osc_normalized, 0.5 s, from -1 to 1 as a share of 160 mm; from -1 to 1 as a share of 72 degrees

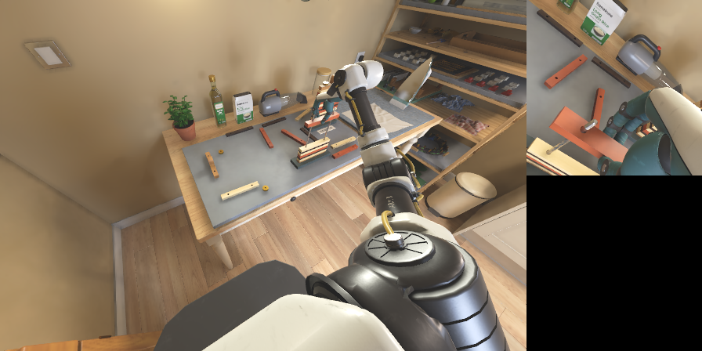R 522 -557 258, -2 0 -100, 100 2 -2, 17, tips 15 31 124, 24 63 125, 7 63 125, -10 43 56, -22 42 51. Base. Head -29 49. Camera 79 -44 666, 55 -31 -78, -48 -88 2

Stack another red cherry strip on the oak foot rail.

[-0.009, -0.005, -0.201, -0.015, -0.014, 0.000, 0.96, 0.000, 0.000, 0.000, 0.000, 0.000, 0.000, 0.000, 0.000, 0.000, 0.000, 0.000, 0.000, 0.000, 0.000, 0.000, 0.000, 0.000, 0.000, 0.000, 0.000]
